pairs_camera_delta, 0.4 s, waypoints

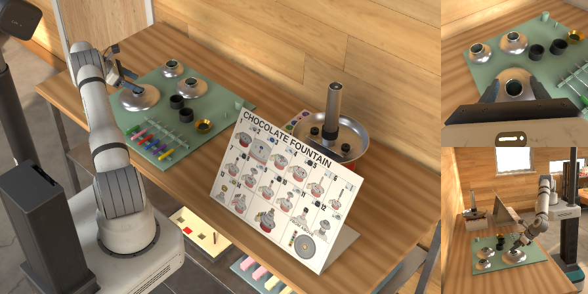R -300 -228 2160, 74 33 59, 27 66 -70, 66. Base. Camera 1384, -3 -73 -68

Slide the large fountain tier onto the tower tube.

position x=+2 y=+20 z=+24 rotation rx=+0.1 ry=-0.1 rz=+0.0
